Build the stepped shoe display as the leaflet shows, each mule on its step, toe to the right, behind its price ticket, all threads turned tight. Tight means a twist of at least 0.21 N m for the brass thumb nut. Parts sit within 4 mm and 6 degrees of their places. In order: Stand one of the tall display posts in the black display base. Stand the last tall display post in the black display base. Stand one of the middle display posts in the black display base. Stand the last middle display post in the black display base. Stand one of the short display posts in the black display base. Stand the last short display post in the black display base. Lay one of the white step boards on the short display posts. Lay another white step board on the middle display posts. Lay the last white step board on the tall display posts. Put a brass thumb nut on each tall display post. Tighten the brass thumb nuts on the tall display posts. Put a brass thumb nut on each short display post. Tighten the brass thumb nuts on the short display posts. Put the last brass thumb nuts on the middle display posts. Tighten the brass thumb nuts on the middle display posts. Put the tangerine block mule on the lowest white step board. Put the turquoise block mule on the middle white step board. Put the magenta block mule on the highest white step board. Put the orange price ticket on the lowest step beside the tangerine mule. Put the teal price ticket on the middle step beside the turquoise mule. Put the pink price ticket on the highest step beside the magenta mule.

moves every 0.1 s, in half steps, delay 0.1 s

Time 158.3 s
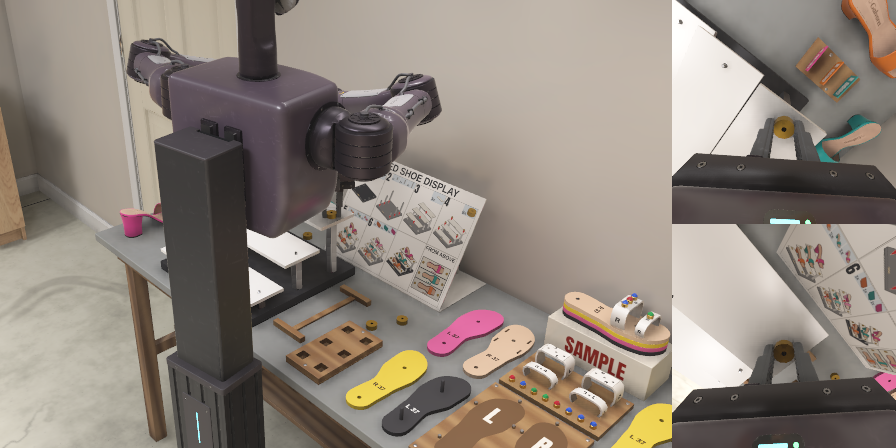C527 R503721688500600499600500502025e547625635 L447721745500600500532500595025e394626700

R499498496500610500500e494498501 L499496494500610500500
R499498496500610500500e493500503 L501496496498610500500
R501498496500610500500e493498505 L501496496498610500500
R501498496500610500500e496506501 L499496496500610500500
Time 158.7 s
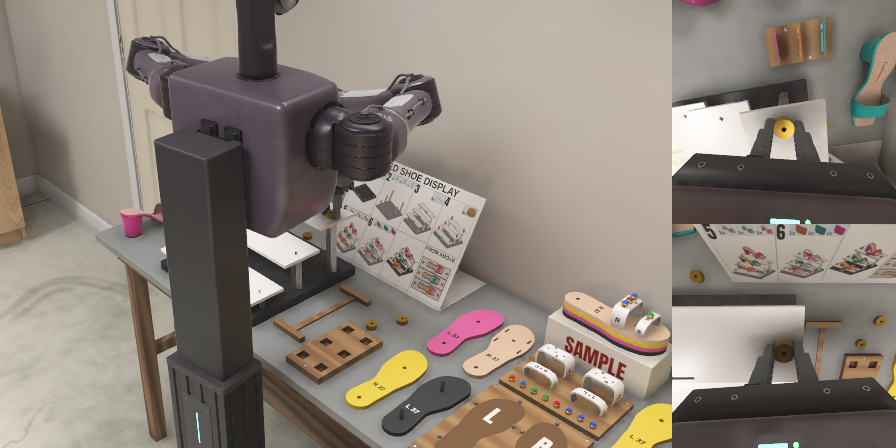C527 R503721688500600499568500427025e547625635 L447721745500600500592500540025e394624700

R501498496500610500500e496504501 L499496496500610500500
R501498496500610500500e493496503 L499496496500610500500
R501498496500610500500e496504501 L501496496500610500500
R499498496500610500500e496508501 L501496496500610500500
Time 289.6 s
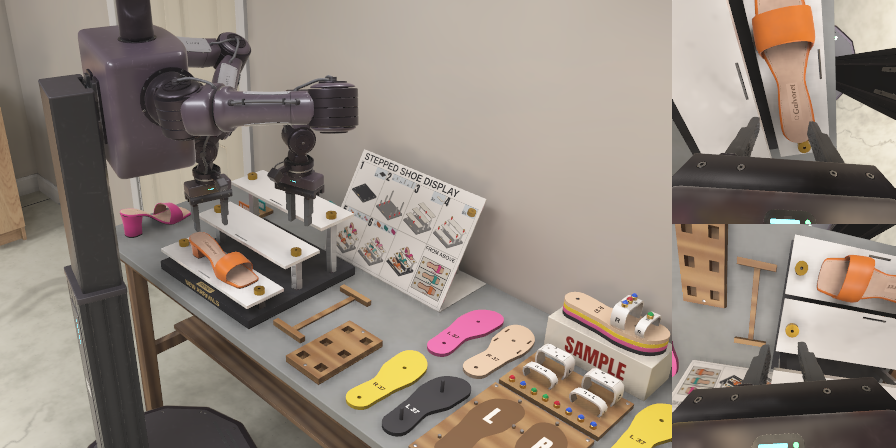C527 R484713664500600500415500553036e503616598 L426731691501600500411500454063e435637759

B501509484
hold
hold
hold
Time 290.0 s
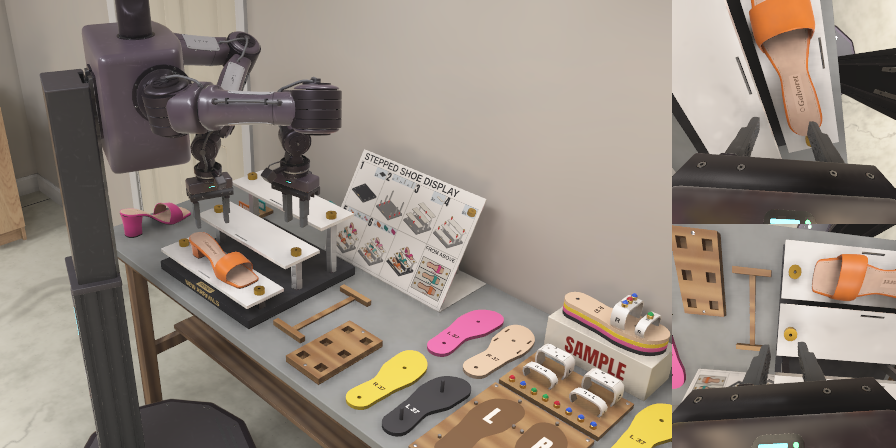C527 R482713663500600500419500558036e497616596 L426731694501600500409500459063e440637761

hold
hold
hold
hold
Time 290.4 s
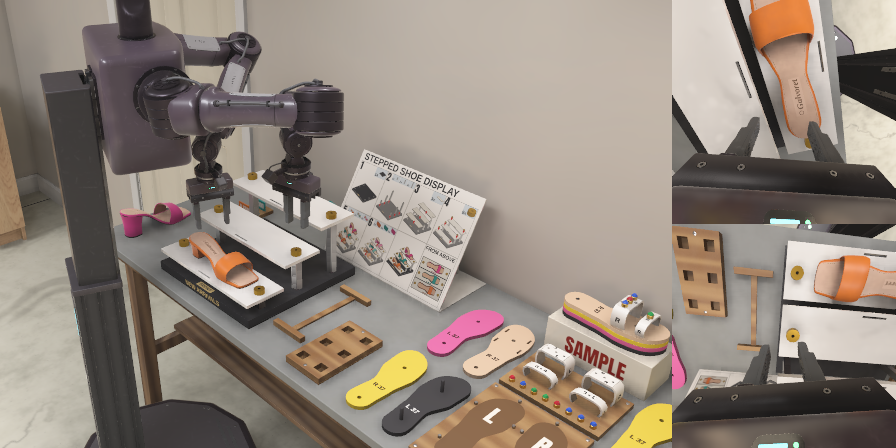C527 R483713662500600500419500558036e497616596 L426731693500600500409500459063e440637760

hold
hold
R506506479 L511484518500498500505
R516512458 L523468541500496500500
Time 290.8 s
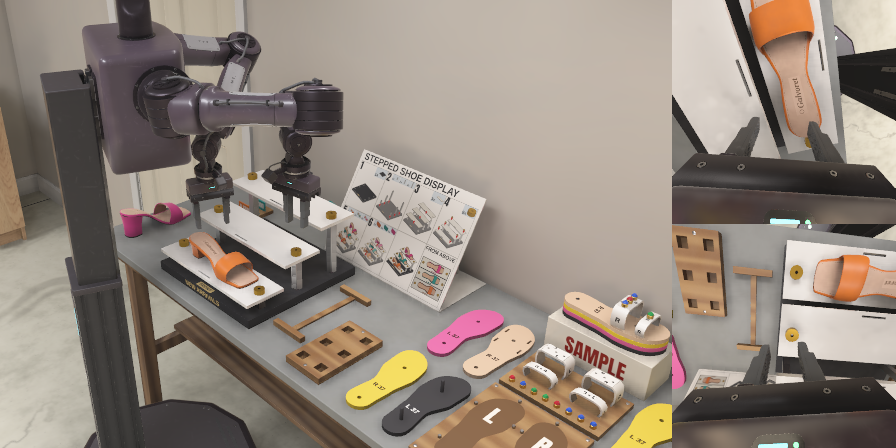C527 R483713662500600500419500558036e497616596 L426731693500600500409500459063e440637761

R517512452 L534456559500494500500
R513510460 L542450570500492500500
R508506479 L546452575500492500500
R501502494 L545460577500492500500
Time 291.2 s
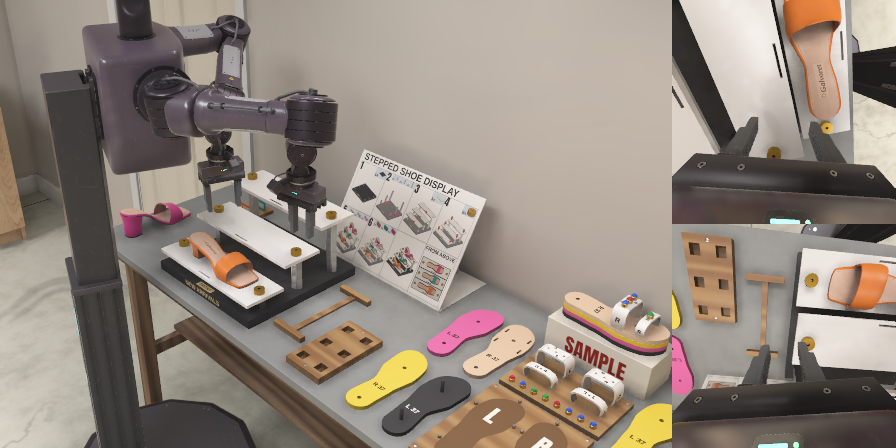C527 R487716653499600500419499558036e494618586 L434722705500600500411500455068e430627774

L548474582500492500500
L554486587500490500500
L556490587500490500500
R498498500 L556490587502490500500
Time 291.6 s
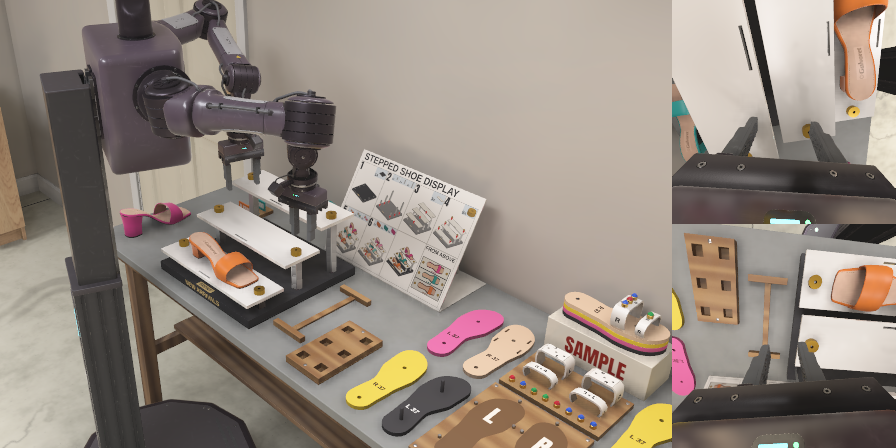C527 R487716652500600500419500558036e493618585 L445716723500600499414500449068e415620785

L556490587502490498500e469482513
L556492587500490498500
L552498584500490500500
L550504582500492500500
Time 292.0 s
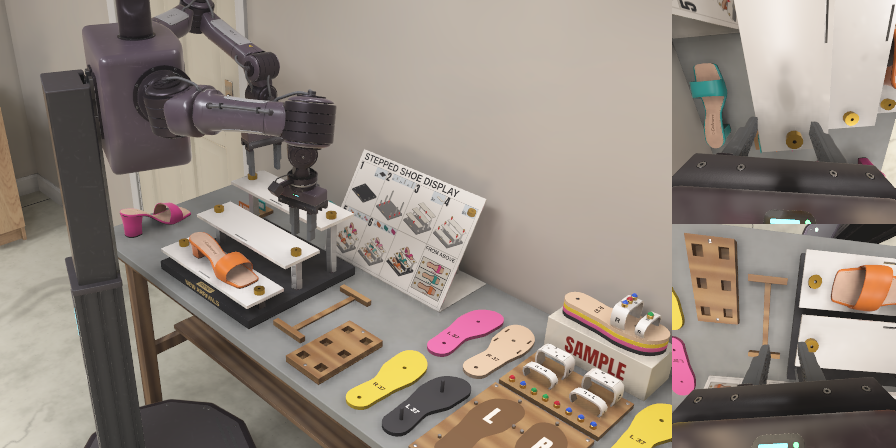C527 R487716652500600500419500558036e493618585 L458714743500600500418500443068e406617788

L550512582502492500500
L551522580502490498500
L545542569500492498500
L538560562500494500500
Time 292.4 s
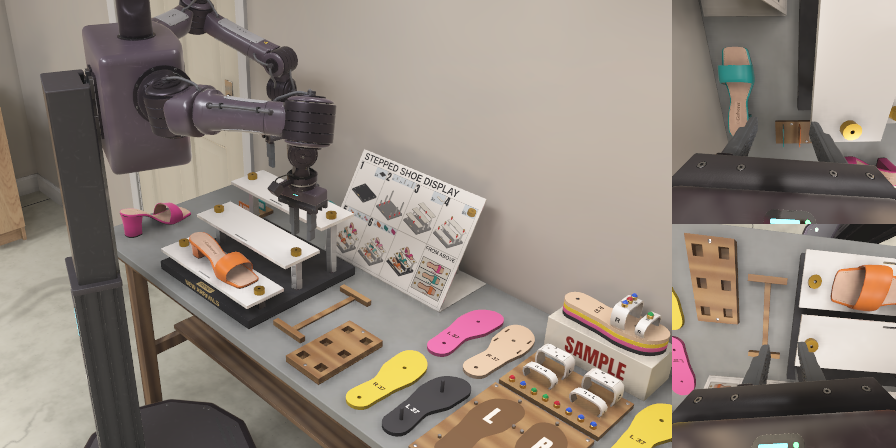C527 R487716652500600500419500558036e493618585 L469717762500600500422500437068e407619788

L536570559502494500500
L537574555502494498500
L537576555500494498500
L533574555500494498500
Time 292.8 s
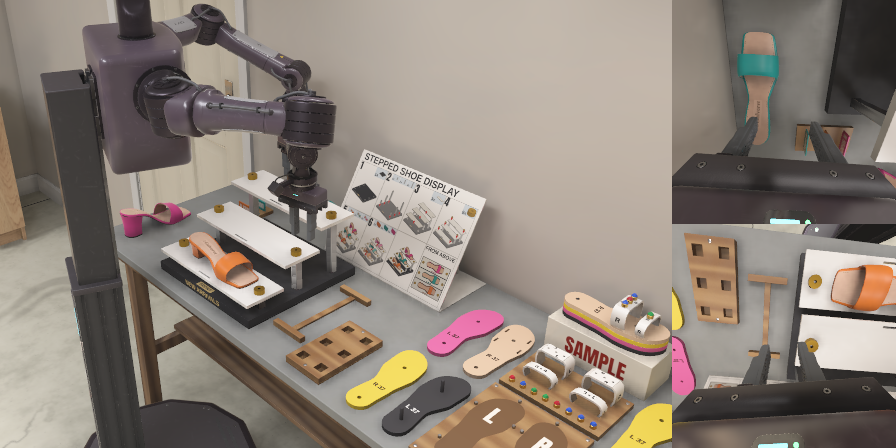C527 R487716652500600500419500558036e493618585 L478732775500600500425500434068e414626785

L527560543500494498500
L519542530
L510520514
hold
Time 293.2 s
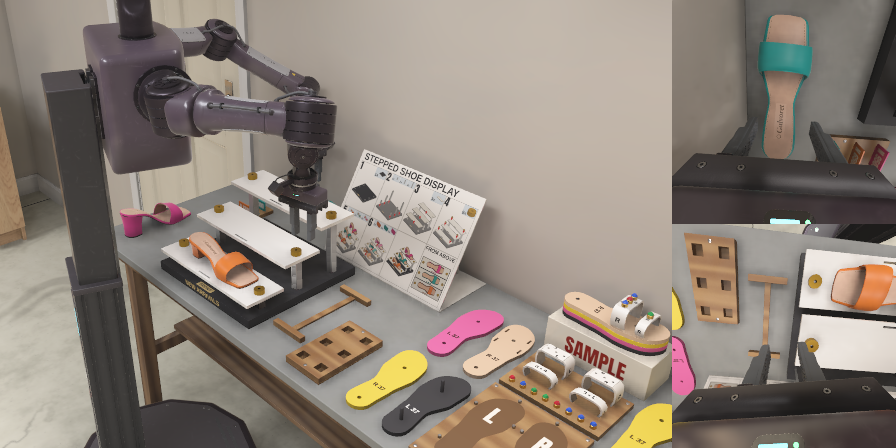C527 R487716652500600500419500558036e493618585 L484746786500600499428500431068e422634779

hold
hold
hold
hold
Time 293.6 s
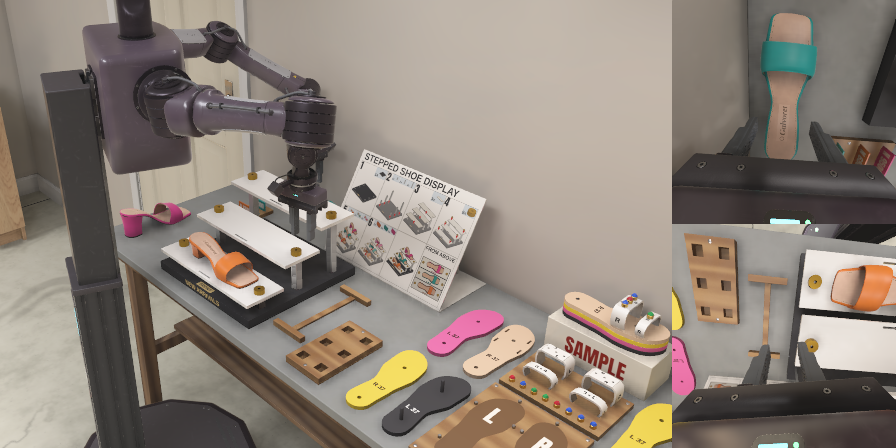C527 R487716652500600500419500558036e493618585 L485747786500600500428500431068e422635779

hold
R500500498
L496498497
hold
L498498498
hold
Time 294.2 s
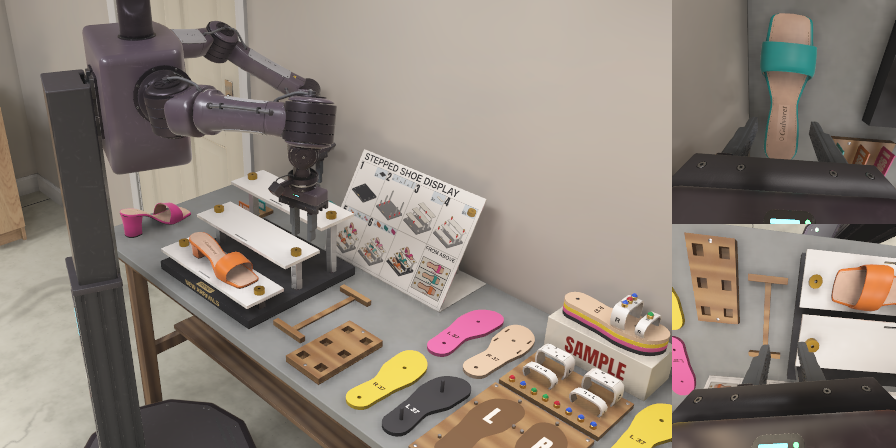C527 R487716652500600500419500558036e493618585 L485747786500600500428500431068e422635779

L498510498
L496532499
L496552499
L498566500
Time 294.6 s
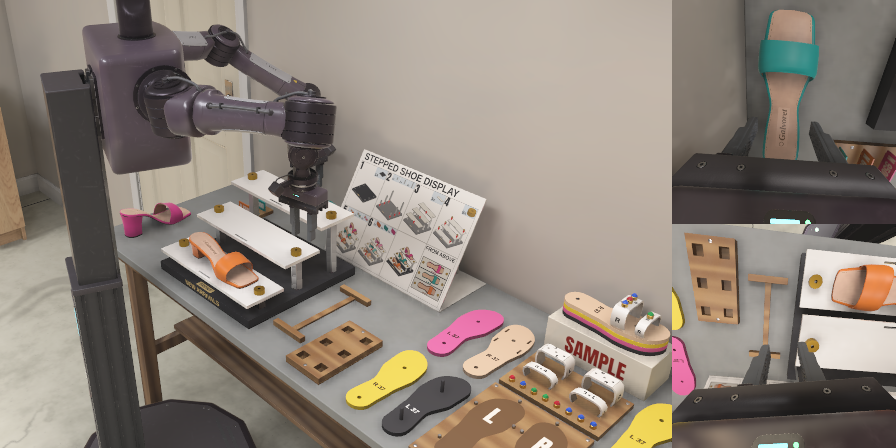C527 R487716652500600500419500558036e493618585 L485752786500600500428500431068e423637778

L498564498
L498550500
L498530500
L496512497
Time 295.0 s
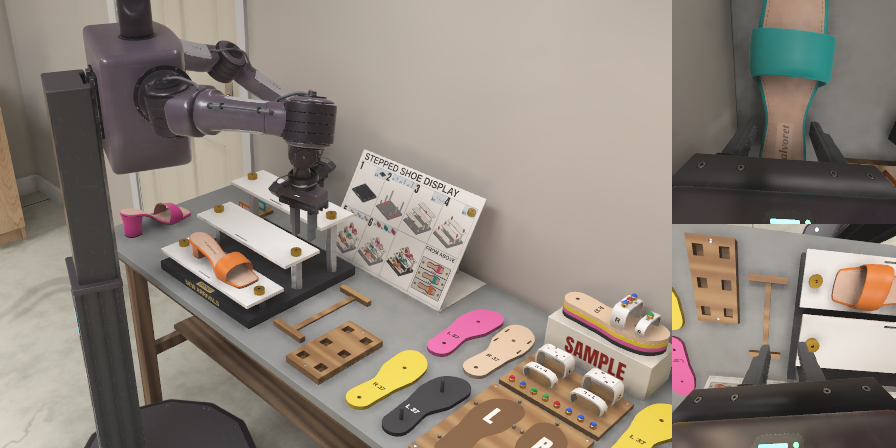C527 R487716652500600500419500558036e493618585 L485765786500600500428500431068e427646771

hold
hold
L498496500502500500493
hold
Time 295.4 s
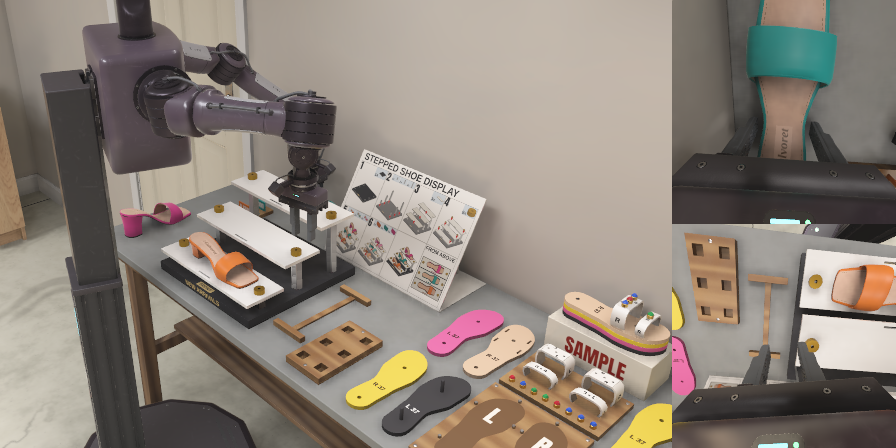C527 R487716652500600500419500558036e493618585 L485765786500600500428500431068e428648771

L498498500500500500493
L498498500500500500493
L496498497500500500493
hold
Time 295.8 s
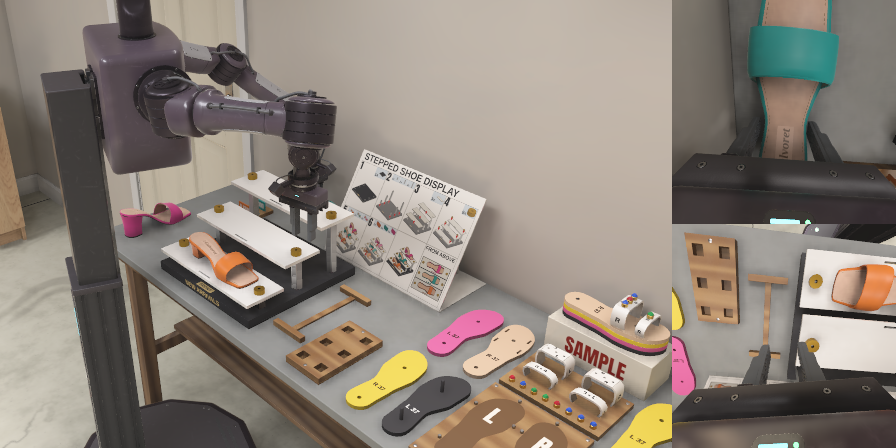C527 R487716652500600500419500558036e493618585 L485765786500600500428500431061e428648770

L496498499500500500493
L498498500500500500493
hold
L496498497500500500493
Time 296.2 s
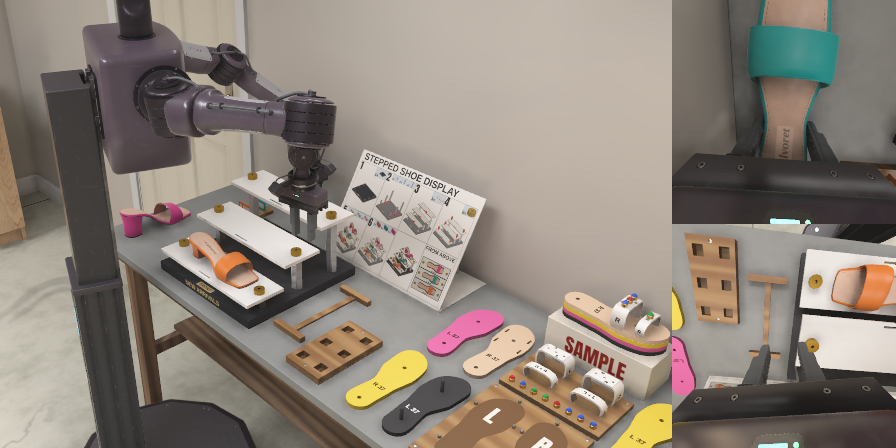C527 R487716652500600500419500558036e493618585 L485766786500600500428500431054e428648770

hold
L496496499500500500493
hold
hold
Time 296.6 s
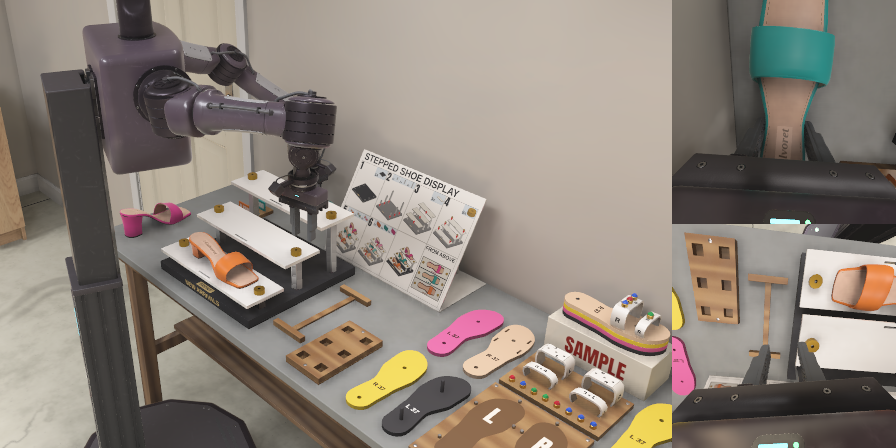C527 R487716652500600500419500558036e493618585 L485766786500600500428500431048e428648770

L497482495500500498493
L495458493500498498493
L489434482
L482416464
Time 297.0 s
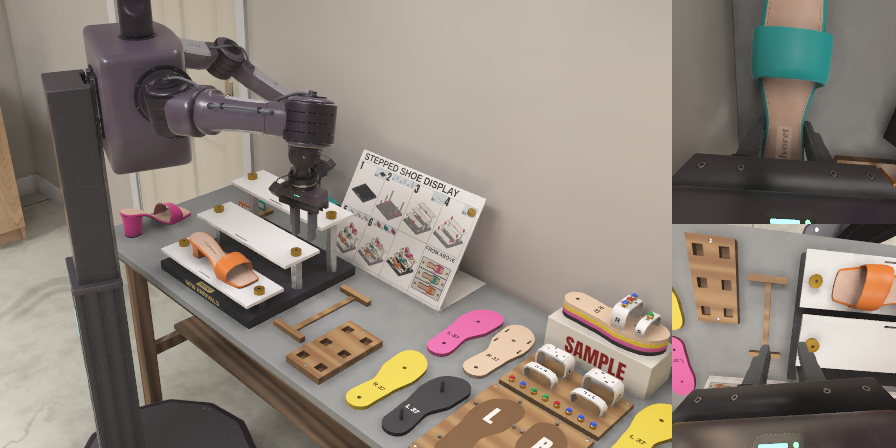C527 R487716652500600500419500558036e493618585 L484760785501600501428501430046e426644773

L476408451500500502492
L475406447e475440526
R498498498 L475408447
L475408447
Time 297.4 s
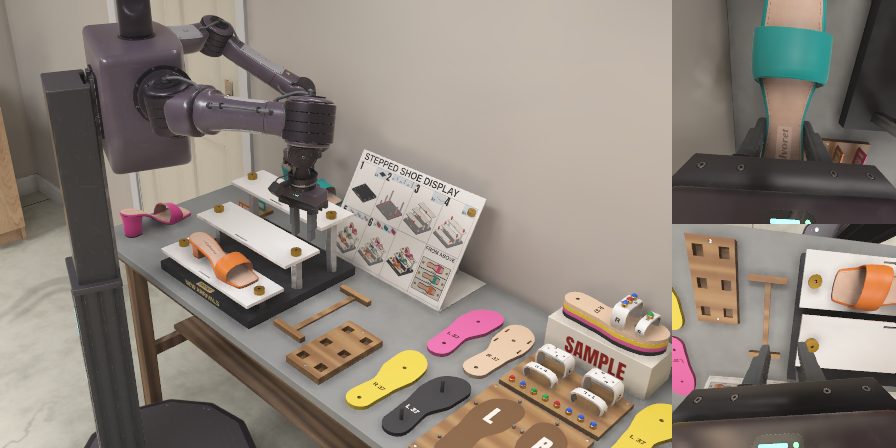C527 R487716652500600500419500558036e493618585 L480740775500600501428501430045e418631782

L477408447
L477408447
L474418443
L469438436
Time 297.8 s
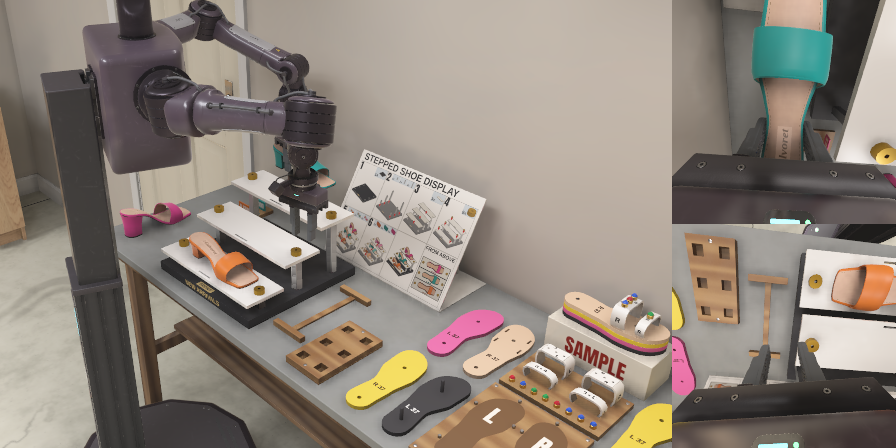C527 R487716652500600500419500558036e493618585 L475721763500600501428501430045e412622786

L467456425e502482498
L462470414e514474492
L458480407e522476488
L458490405e529490485
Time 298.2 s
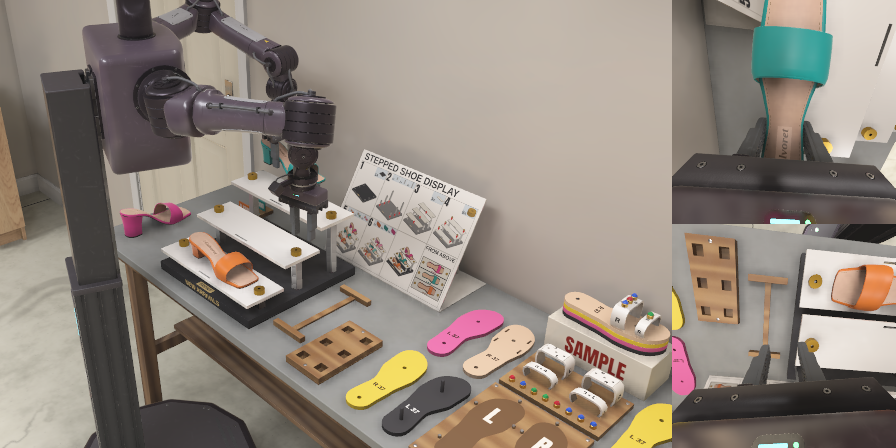C527 R487716652500600500419500558036e493618585 L468712746500600501428500430045e411617786

L458496405e536502480
L456498405500498500500e541506477
L456500405e548504470
L458506407e558490458
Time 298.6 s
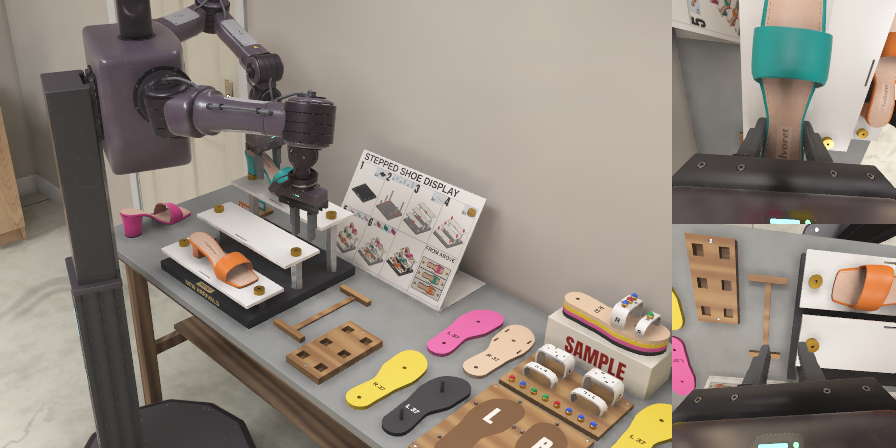C527 R487716652500600500419500558036e493618585 L459712725500600501429501430045e419616782

L461514412e562492450
L462522416e557514451
L468540431e548534458
L479562458498500500500e537544464
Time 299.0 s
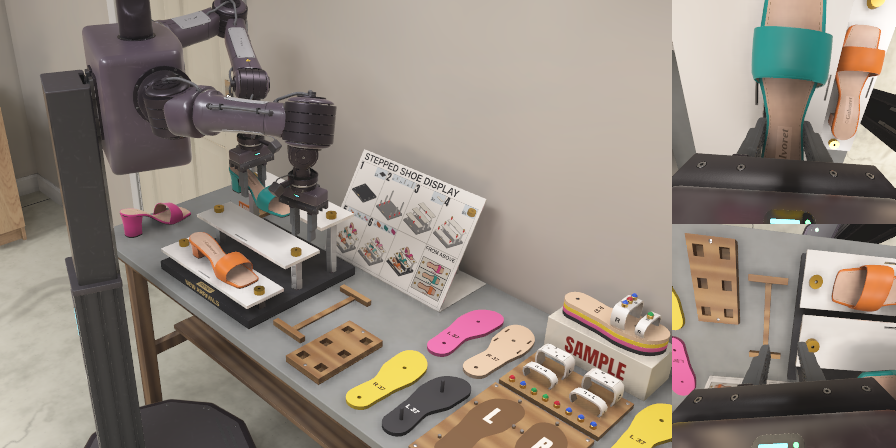C527 R487716652500600500419500558036e493618585 L451716706500600501429501430045e432616772

L489570482e517550485
L494560497e503550496
L496538501e498536500
L498514502
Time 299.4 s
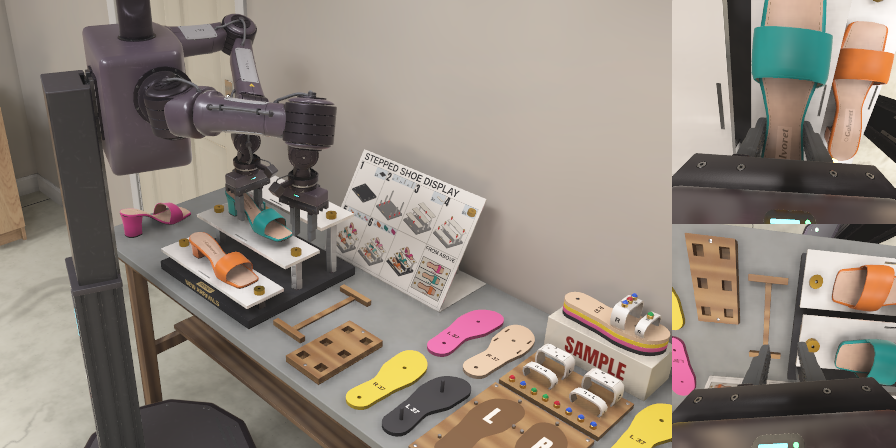C527 R487716652500600500419500558036e493618585 L449730702500600500429500430045e437627766

hold
hold
hold
L496506501
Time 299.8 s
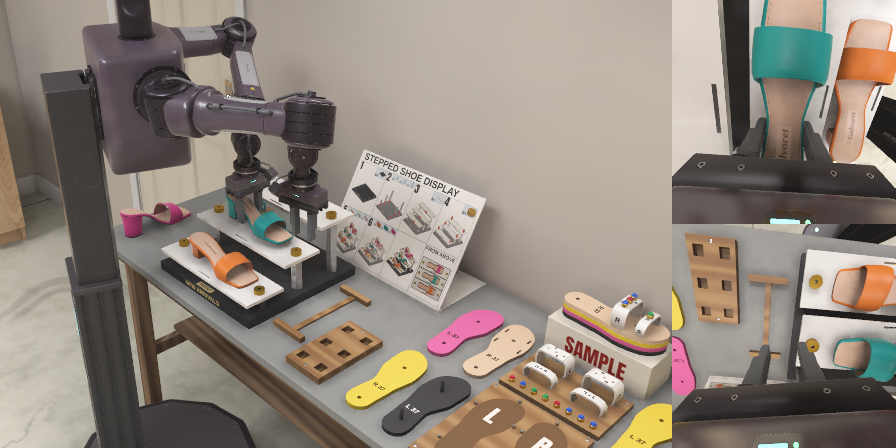C527 R487716652500600500419500558036e493618585 L449731702500600500429500430045e437629766

L496514501
L496514501
L498508502
L498504500
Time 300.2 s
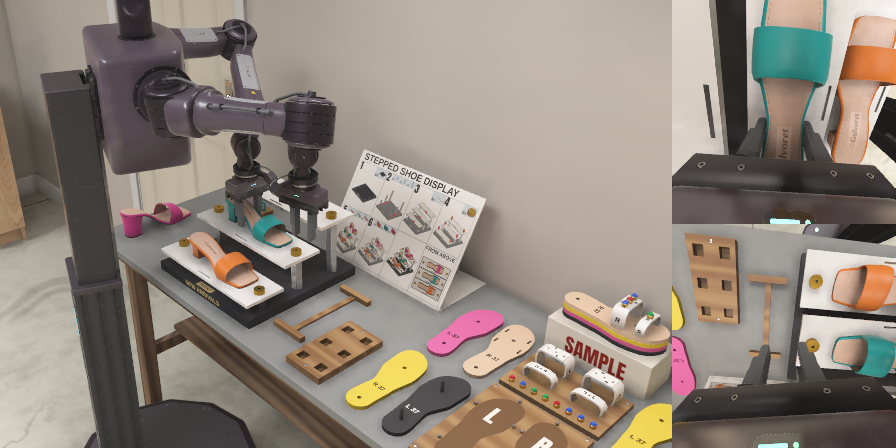C527 R487716652500600500419500558036e493618585 L449734702500600500429500430045e437630766

L498500500
hold
hold
L498500500500500500518
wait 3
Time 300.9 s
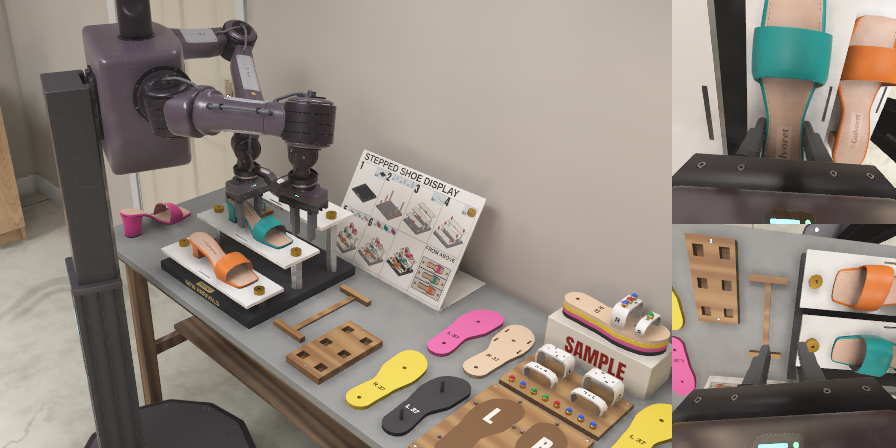C527 R487716652500600500419500558036e493618585 L449734702500600500429500430046e437631766

hold
hold
L496486501
L496464501
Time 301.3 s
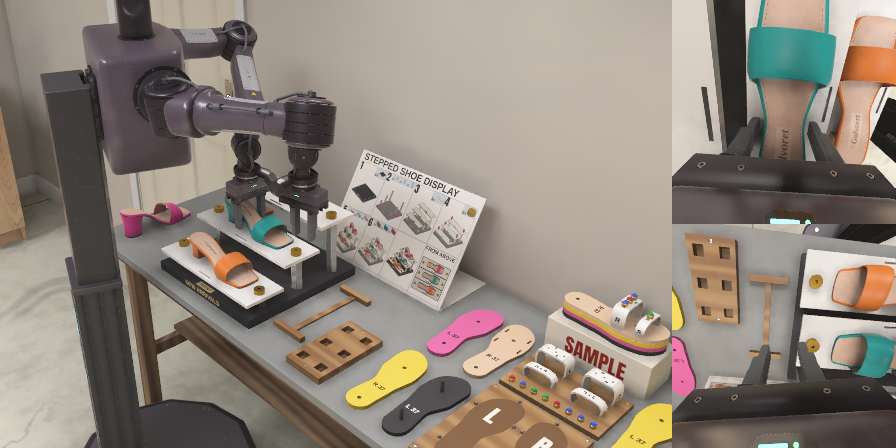C527 R487716652500600500419500558036e493618585 L449735702500600500429500430063e437631766

L498442502
L498424500
L498426500
L496442501e495454503
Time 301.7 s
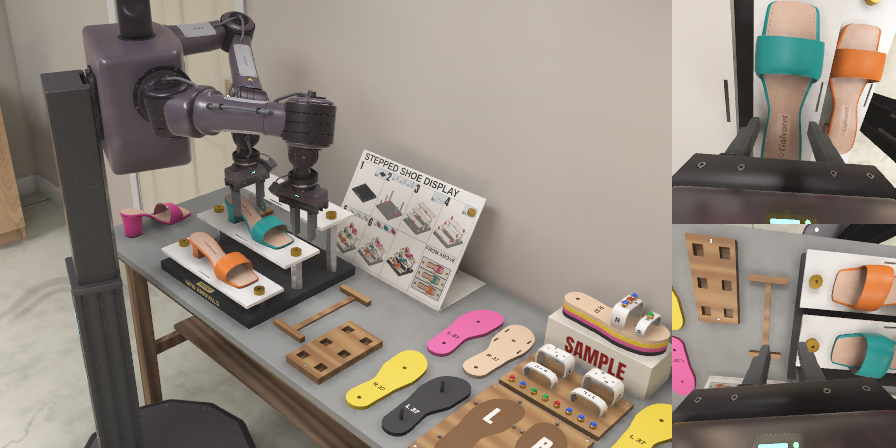C527 R487716652500600500419500558036e493618585 L449723702500600500429500430063e436624768

L496464501e498460500
hold
hold
hold
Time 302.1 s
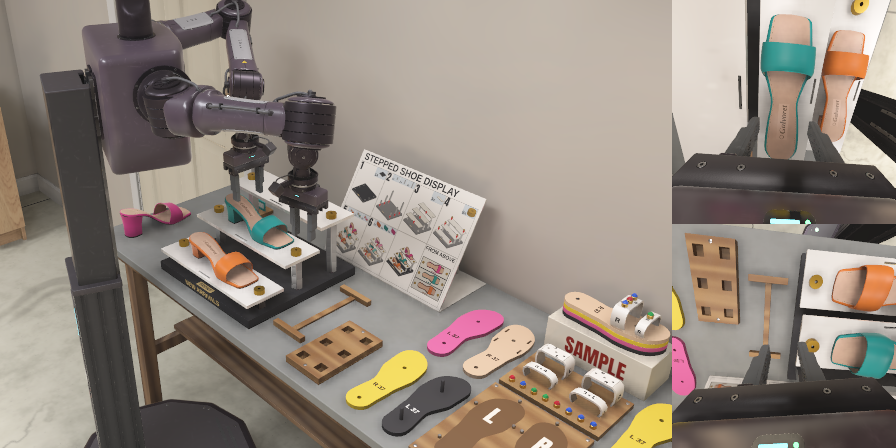C527 R487716652500600500419500558036e493618585 L449714702500600500429500430063e435617768

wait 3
L496498501
hold
L498500502
hold
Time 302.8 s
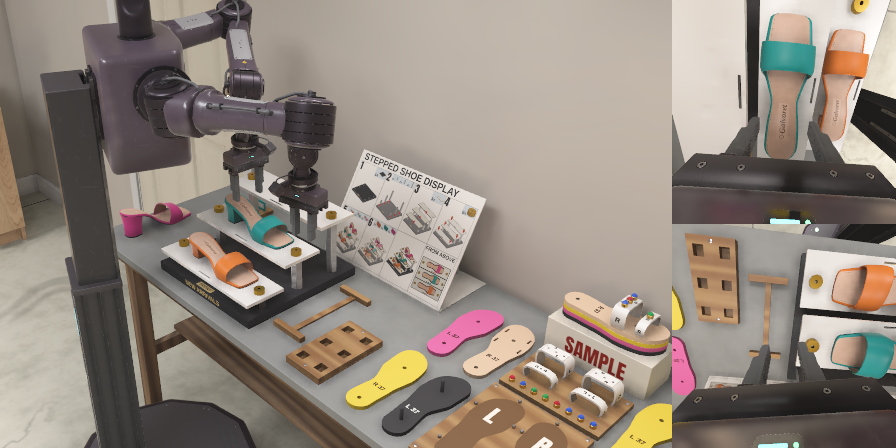C527 R487716652500600500419500558036e493618585 L449715702500600500429500430063e435617768

hold
B497500504
B490499517
B480498533
R492496501500500498500 B471498549
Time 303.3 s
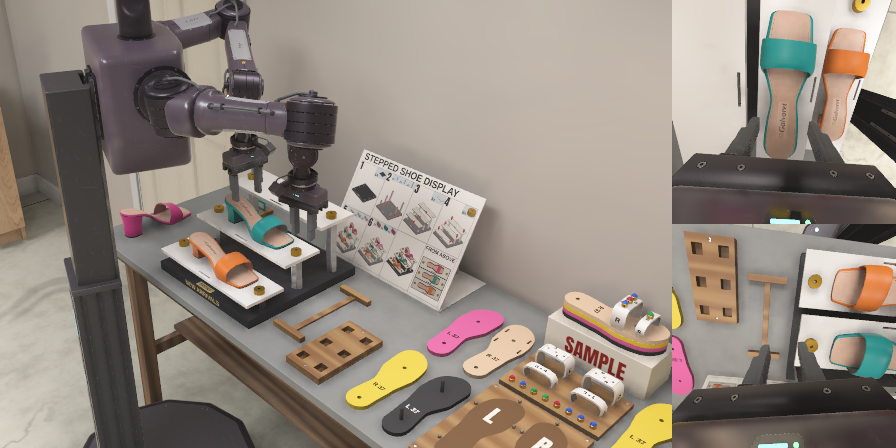C527 R487716653499600500417499556036e493618586 L447715703500600500430500428063e432617768

B464497559
B460497565
B460497565
B464497559
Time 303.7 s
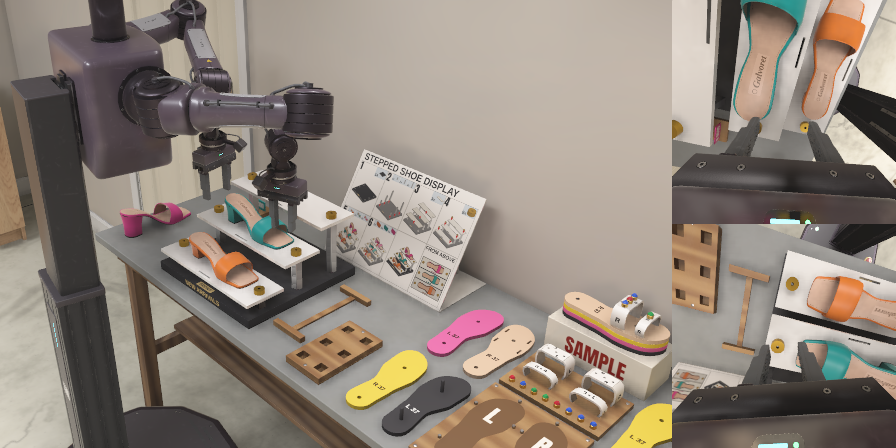C527 R472716663500600500409500541036e491618598 L425714705500600500444500417063e400617767

B471497549
B480498535
B490499518
hold
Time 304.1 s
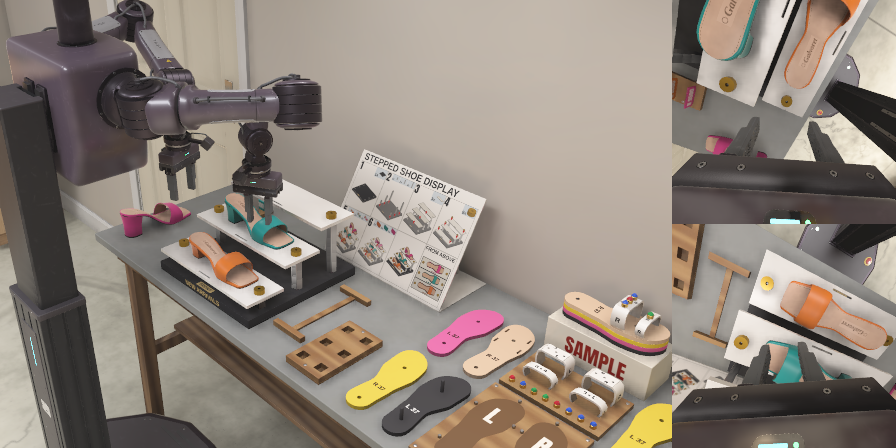C527 R459716669500600500404500527036e488618608 L406714704500600500457500410063e371617761

hold
hold
hold
hold
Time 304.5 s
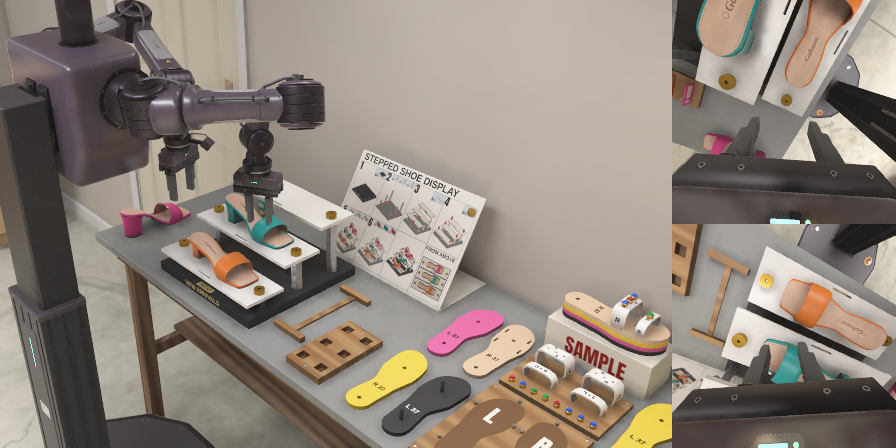C527 R460716670500600500404500526036e488618609 L406715704500600500458500409063e370617761

hold
hold
hold
R502500498 L497502504500498500505
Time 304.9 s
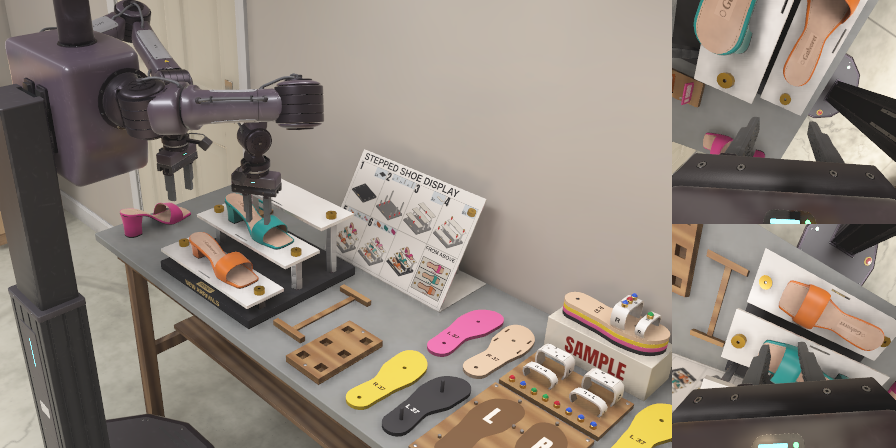C527 R459716670500600500404500526036e488618609 L405714704500600500458500409063e370617761

R522498488 L487508514500490500500
R545498474 L475514524500482500500
R568498459 L465522536500472500500
R584498452 L461528546500466498500
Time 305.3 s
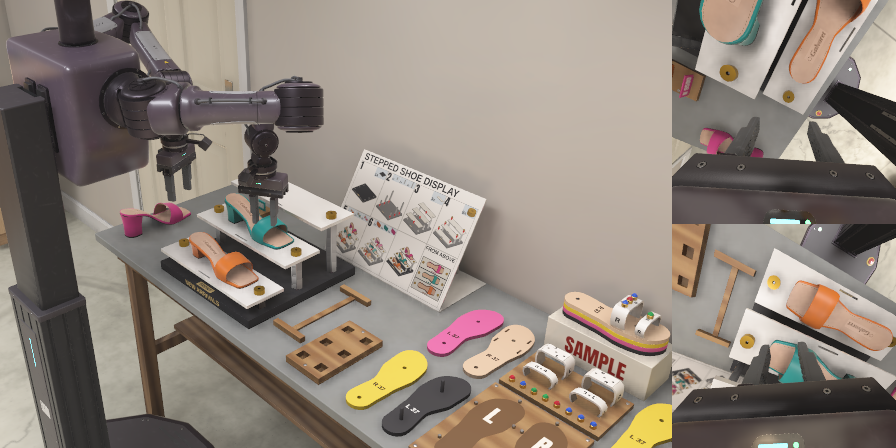C527 R465716667500600500404500526036e487618603 L403716707500600500464500407063e366618762

R590500451 L459532550500464498500
R588500453e484498451 L458532552500462500500
R570498462e489498472 L458532552500462500500
R547498474e494496487 L458530552500464500500
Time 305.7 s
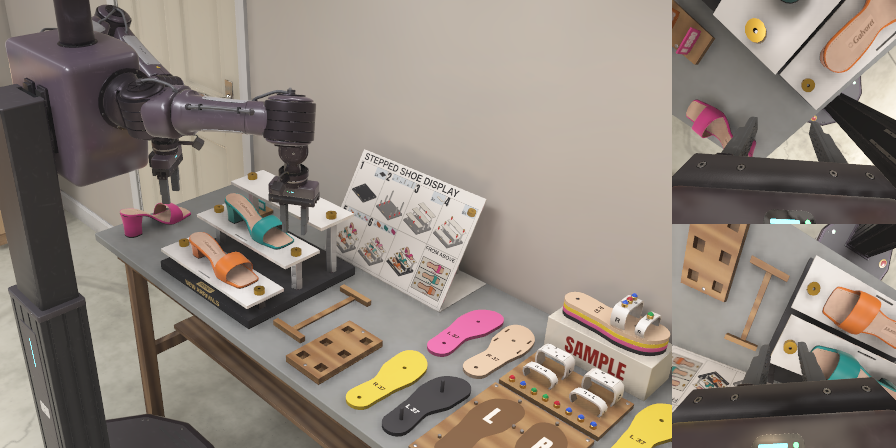C527 R484716657500600500404500526036e484619588 L395723717500600500491500400068e352622768

R523498486e498496498 L458530552500464500500
R505498495e500502500 L458532552500462500500
R498498500 L458532552500462498500
L458530552500464500500
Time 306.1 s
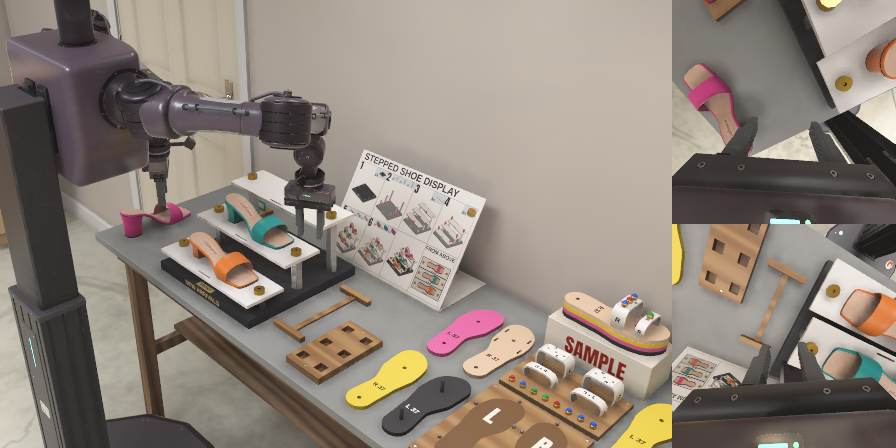C527 R491716653500600500403500526036e482619585 L386730729500600500520500402068e336625770

L458530552500464500500
L461530550500464500500e434516492
L459530550500464500500
L458532552500462500500
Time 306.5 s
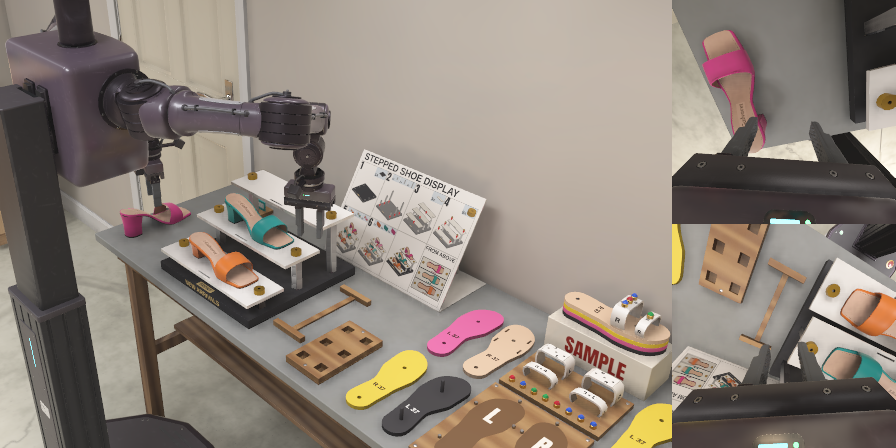C527 R491716653500600500404500526036e482619585 L377737740500600500546500411068e320628768

L461530550500464498500
L463528546500466498500
L469522537502472500500
L477516526502480500500
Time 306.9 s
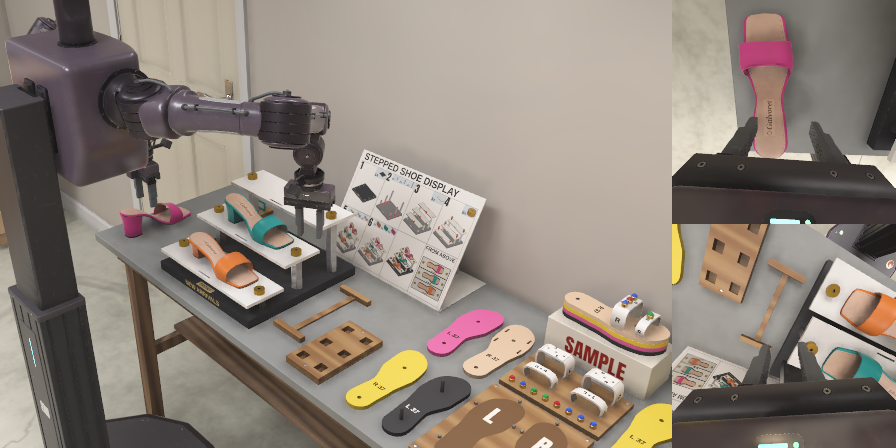C527 R491716653500600500404500526036e483619586 L368744751500600500569499428068e310630765

L489508514500490500500
hold
hold
L498498498
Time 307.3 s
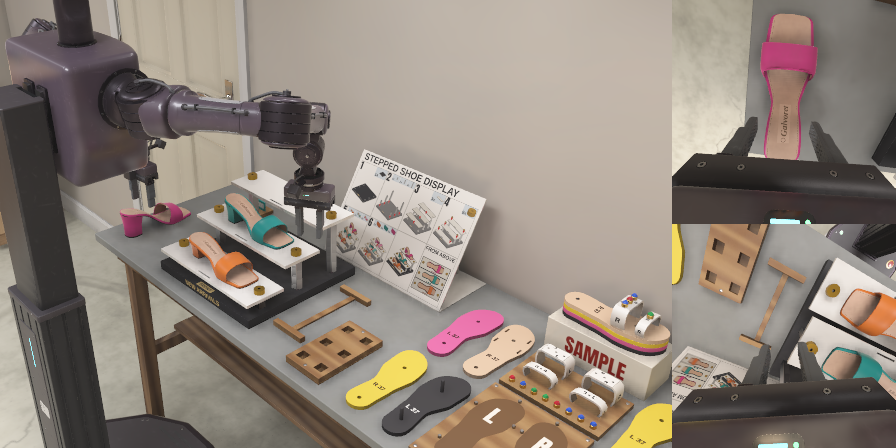C527 R491716653500600500404500526036e483619586 L366747755500600500575500434068e307630764

L498502498
L498520498
L498542498500498500500
L498560498
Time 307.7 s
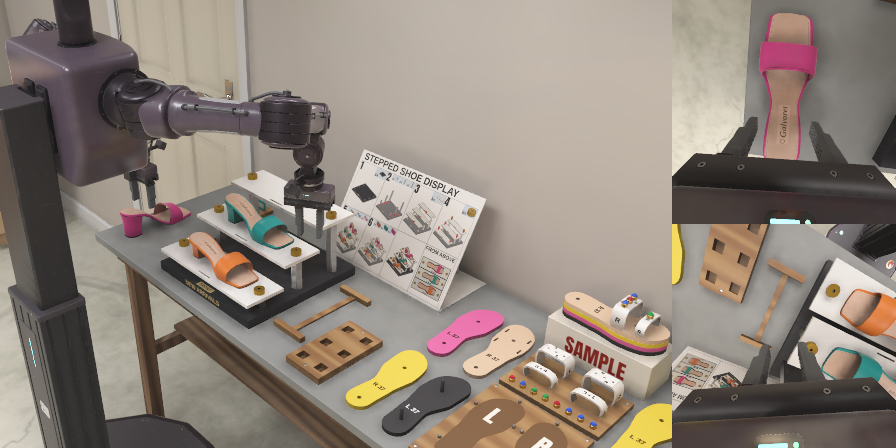C527 R491716653500600500404500526036e483619586 L366749755500600500575500434068e308631764

L498568498e530538503
L496560497
L496544497
L498520498
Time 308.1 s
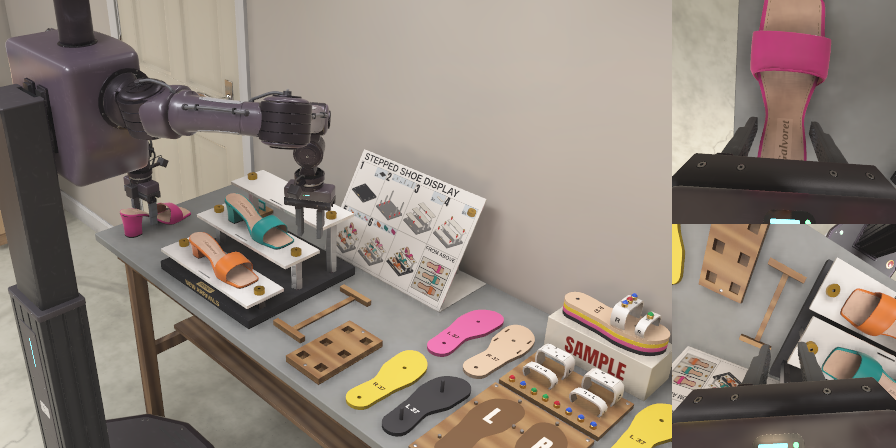C527 R491716654500600500404500526036e483619586 L365762754500600500576500435068e314638765

L498504498
hold
L498498500502498500493
hold
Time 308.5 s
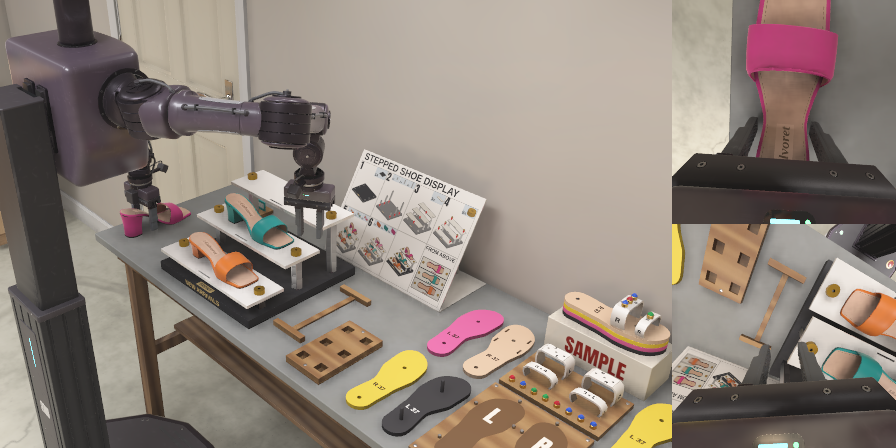C527 R491716653500600500404500526036e483619586 L365765754500600500576500435068e316640765

L500500498500500500493
L498500498
hold
L498498500500500500493
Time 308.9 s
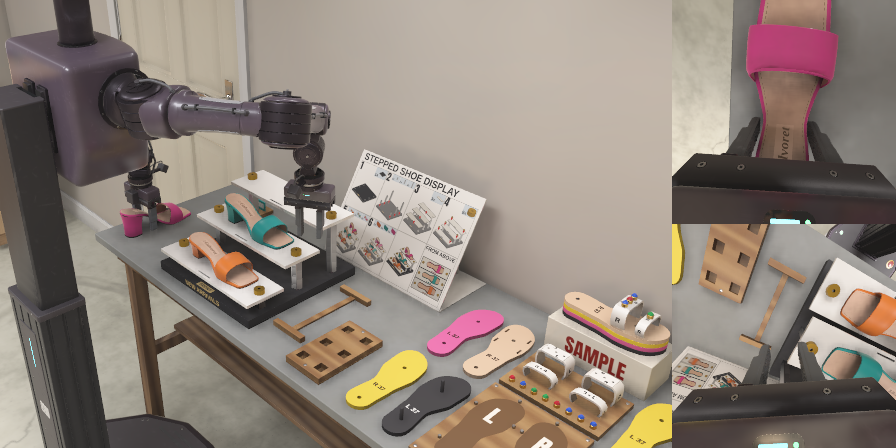C527 R491716653500600500404500526036e483619586 L365765754500600500576500435061e316640765

hold
L498498498500500498493
hold
L498500500
L498500500500500500493
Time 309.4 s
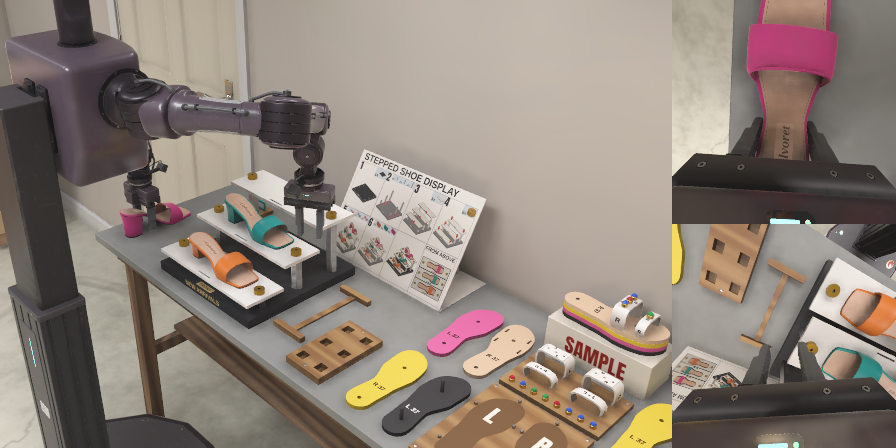C527 R491716653500600500404500526036e483619586 L365765754501600500576500435054e315640765

hold
L500494498500500500493
L502472498500502500500
L509446495500506500493
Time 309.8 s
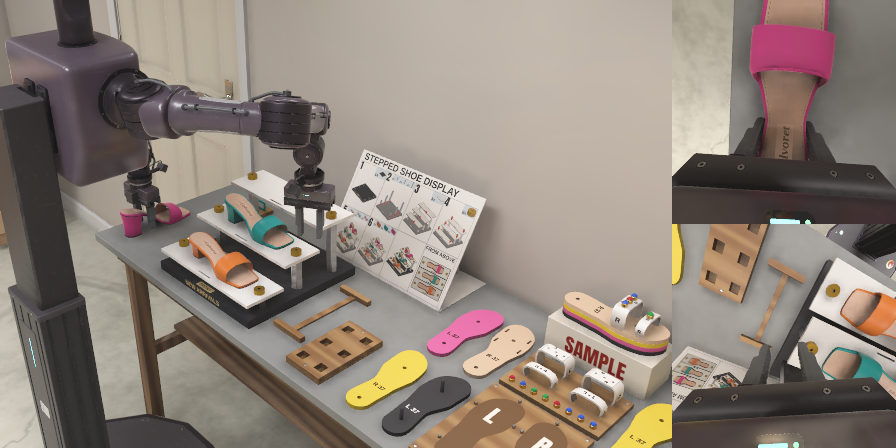C527 R491716654500600500404500526036e483619586 L365764754500600500576500435049e315640765

L528428491500514500500
L548418484500522500493
L558414480500526500500
L562414481500526500500e542470514
